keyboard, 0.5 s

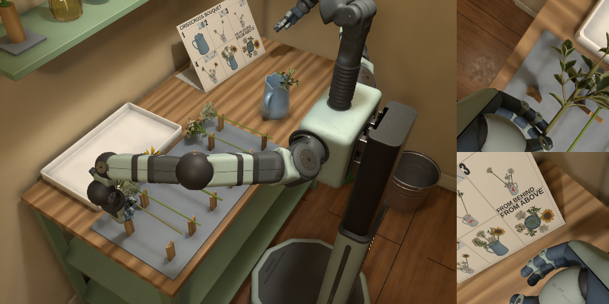R 208 959 1684, -70 41 -58, -15 71 68, 20, tips 12 23 105, 20 56 105, 5 55 106, -9 34 56. L -281 1033 807, 48 52 71, 38 -85 37, 3, tips 13 -30 104, 20 -45 105, 5 -45 105, -8 -34 54. Base. Camera 1184, 0 71 70, 100 0 0

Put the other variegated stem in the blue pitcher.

L> d55 r58 w83 i13 e10 j4 x3
